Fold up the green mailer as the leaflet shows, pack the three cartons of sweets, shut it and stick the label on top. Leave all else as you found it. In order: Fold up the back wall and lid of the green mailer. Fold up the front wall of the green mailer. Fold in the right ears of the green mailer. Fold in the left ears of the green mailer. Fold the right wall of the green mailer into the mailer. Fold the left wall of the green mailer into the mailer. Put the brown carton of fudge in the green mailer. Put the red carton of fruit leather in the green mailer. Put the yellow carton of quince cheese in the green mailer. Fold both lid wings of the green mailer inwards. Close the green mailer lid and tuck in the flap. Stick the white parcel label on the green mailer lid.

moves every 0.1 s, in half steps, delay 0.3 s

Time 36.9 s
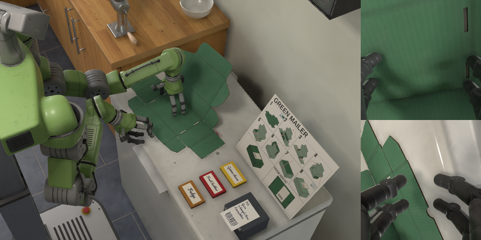C552 R479895542568573507427568492033t519475647i518524646m482524647r482475647e425871465 L505900588499600501455499589113t518567647i518437649m482433647r482567646e433851567

L497546497i500498500
L496546496
L496546496507498507500
hold
Li500499501
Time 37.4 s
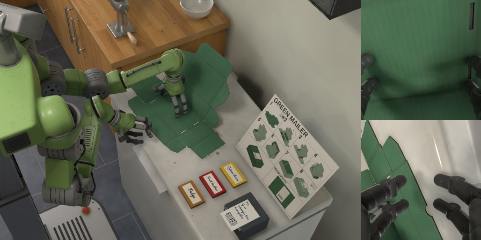C552 R478894542568573507427568492033t519475647i518524646m482524647r482475647e425871465 L506901589501600501454500589119t519567646i518432646m482431646r482567646e434851568

Lm500502501r500500501
hold
R510504502 Li500499502
Lt499500501m500502501
hold
L496548496508498506500t499500500
Lm500502500
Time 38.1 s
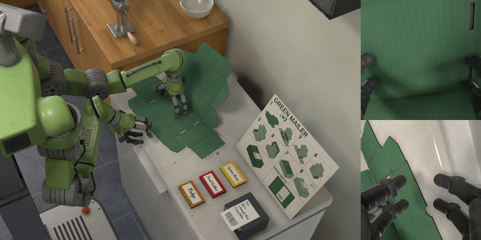C552 R478894542568573507427568492033t519475647i518524646m482524647r482475647e425871465 L506900589501600500454500589119t519568646i518433646m482432647r482568647e434851568

hold
R515504502499498501500 Lt499500500
R527508502499494501500
R534512501501490501500
R535512500501488501500 L496548496
R537512499500488500500
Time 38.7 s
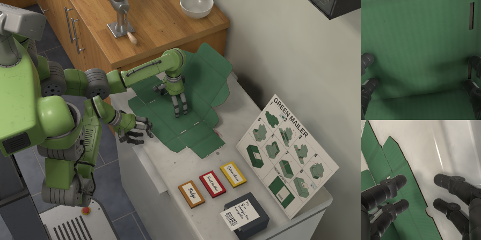C552 R480895542568573508427568491033t519475647i518524646m482524647r482475647e425871465 L506900589501600500454500589119t518568647i518433647m482434647r482568647e434851568

R538514500500488500500 Lm500500501
R537514501500488500500 Li500498500
R534512501499490501500
R531510504499492501500
R529510508 Lm500499500
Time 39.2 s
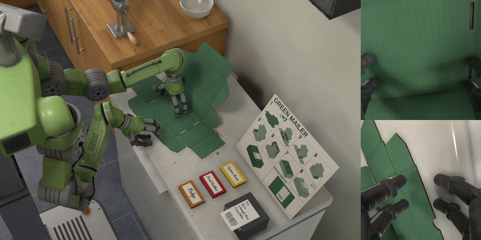C552 R488897542566573515429568483033t519475647i518524646m482524647r482475647e424872462 L506900589501600500454500589119t518568647i518433647m482433647r482567647e434851568

R525510512
R528510515m500501501 Lt501500500
R528512518 Lm500499499r500500499
R523514517
R519510515m500496502
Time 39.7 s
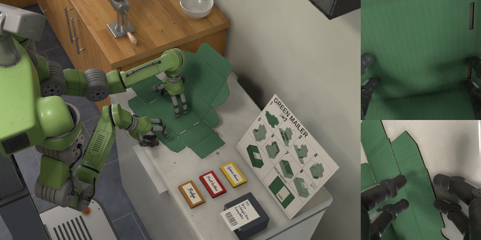C552 R493897542565574518429567479033t519475647i518524646m482526646r482475647e425872464 L506900589501600501454500589119t518568647i518432647m482433647r482567647e434851568

R518502513m500495502 Lt500498501
R518492516m500493502 Li500500501
R518486516m500490501 Lr500499501
R518482516m500486500 Lt501497501
R518478519m500481498 Li500501502m500500501
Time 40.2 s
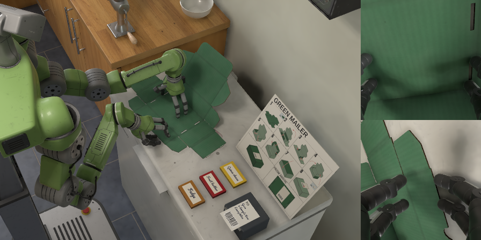C552 R495896543564575518428566478033t519475647i518524646m482532647r482475647e426872466 L506901589501600501453500588122t518569646i518431646m482432646r482568646e434851568

R519474521m500476497 Li500502502
R520472522m500471495
R514478515506500497500m500467493 Lt500497501
R496496498506490497500m500478494 Li500504502m500501501
R479514484504478499500m500503500 Lt500496502i500505502m500502501
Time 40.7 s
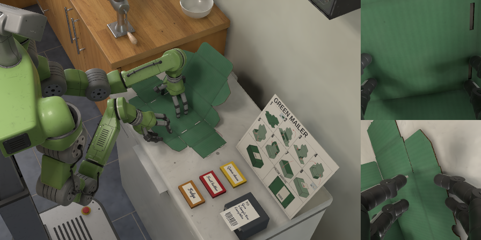C552 R496891544564575517429566477033t519475647i518524646m482542650r482475647e427871469 L507901589501600501453500588122t519569646i518430646m482432646r482568646e434851568

R481532482501468499500m500511502 Lt500496501
R491542490500462500500m500511502 Li500506502m500503501
R500542500500462500500m500506501 Li500507502
R504532504500470500500 Lm500503501
R504518502 Li500508502m500503501
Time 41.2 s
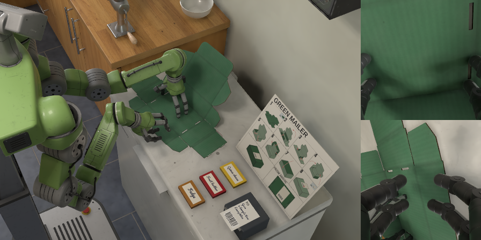C552 R493892543560574531435568465033t519475647i518524646m482520646r482475647e422871459 L507901589501600501453499588123t519568646i518429646m482431646r482568647e434851568

R504506502501496501500 Lt500495502
Li500509503
Lm500504502
R503506500500510500500 Lt500494502i500510504
R501508499500528500500
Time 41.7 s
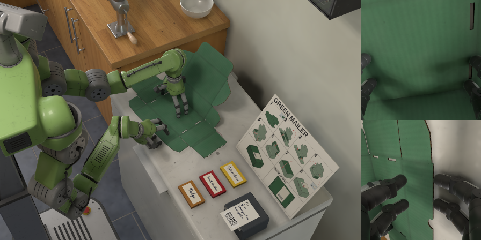C552 R493897544554574541442568455033t519475647i518524646m482524646r482475647e420872456 L507901589501600501453500588123t519569646i518430645m482432646r482568646e434851567

R501512499499542501500
R503514500499548501500i500503501 Lt500493502i500511504
R506514503500540500500m500503501
R512512510500520500500i500505501m500505501 Li500512503m500504501r500498501
R519512515i500506501 Lt500492502
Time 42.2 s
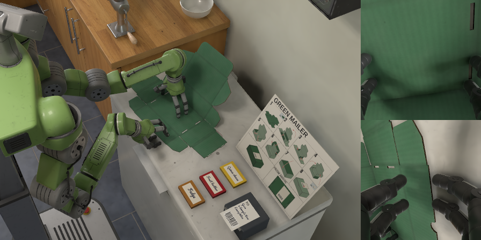C552 R493898543561574528433568469030t519475647i518521646m482522646r482475647e423872460 L507900589501600501453500588123t519569646i518430646m482432647r482568646e434851568

R523512517i500506501m500506502
R525514518i500505501 Li500512504
R522516518i500504501 Lt500491502
Rm500500503 Li500512504
Rm500499503 Li500513503
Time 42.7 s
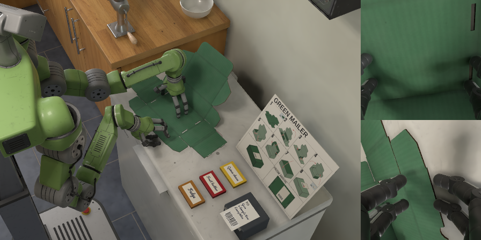C552 R494897543563575520429567477034t519475647i518525647m482526645r482475647e425872464 L507900589502600501452500588122t518569646i518431646m482433647r482568647e434851568

Rm500498503 Lr500498500
Ri500501500m500497504
Lt501491502i500514504
Rm500496504 L492550497
R519516518 L492552497t501490502
R520510519i500500501m500496503 L489556497m500503502
